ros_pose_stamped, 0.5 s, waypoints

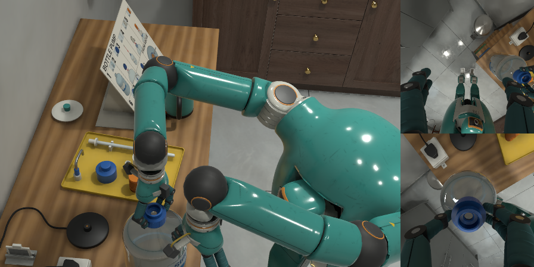R 453 -210 288, 0 1 -100, -96 -29 -1, 52, tips 0 -33 145, 12 35 146, -12 36 147. L 507 32 443, 0 0 -100, 0 -100 0, 126, tips 0 75 145, 12 -74 147, -12 -74 147. Base. Camera 872 440 1364, -45 -53 -72, -79 62 4
right_pose: {position: {x: 0.4526, y: -0.2098, z: 0.2884}, orientation: {x: -0.804, y: 0.594, z: 0.002, w: 0.005}}
right_gripper: {position: 0.0516}
right_thumb: {thumb_x: 0.0000, thumb_y: -0.0332, thumb_z: 0.1452}
right_index: {index_x: 0.0115, index_y: 0.0353, index_z: 0.1464}
right_middle: {middle_x: -0.0115, middle_y: 0.0358, middle_z: 0.1467}
left_pose: {position: {x: 0.5067, y: 0.0319, z: 0.4425}, orientation: {x: 1.000, y: 0.001, z: 0.001, w: 0.001}}
left_gripper: {position: 0.1261}
left_thumb: {thumb_x: 0.0000, thumb_y: 0.0751, thumb_z: 0.1454}
left_index: {index_x: 0.0115, index_y: -0.0740, index_z: 0.1466}
left_middle: {middle_x: -0.0115, middle_y: -0.0740, middle_z: 0.1466}
base: {forward: 0.0000, left: 0.0000, turn_left: 0.000}

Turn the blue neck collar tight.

right_pose: {position: {x: 0.4519, y: -0.2118, z: 0.2875}, orientation: {x: -0.414, y: 0.910, z: 0.004, w: 0.005}}
right_gripper: {position: 0.0346}
right_thumb: {thumb_x: 0.0000, thumb_y: -0.0006, thumb_z: 0.1331}
right_index: {index_x: 0.0115, index_y: 0.0071, index_z: 0.1391}
right_middle: {middle_x: -0.0115, middle_y: 0.0076, middle_z: 0.1395}
left_pose: {position: {x: 0.5065, y: 0.0319, z: 0.4422}, orientation: {x: 1.000, y: 0.001, z: 0.001, w: 0.001}}
base: {forward: -0.0002, left: 0.0001, turn_left: 0.000}
